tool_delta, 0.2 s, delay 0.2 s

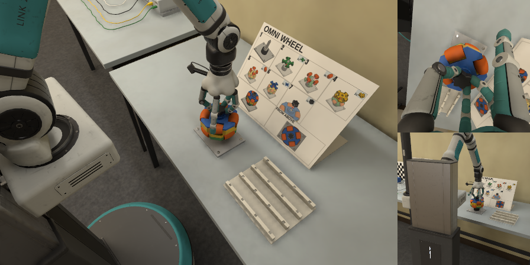R 38 577 570, -1 100 0, 100 1 6, 26, tips 0 -22 146, 94 -31 144, 14 12 145, -6 21 146, -89 -29 145. Base. Camera 711, -4 77 63, 100 5 0

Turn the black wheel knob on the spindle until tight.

R500500500500500502505t500496500i502499499m501505501r496502500l498499499 B500500500
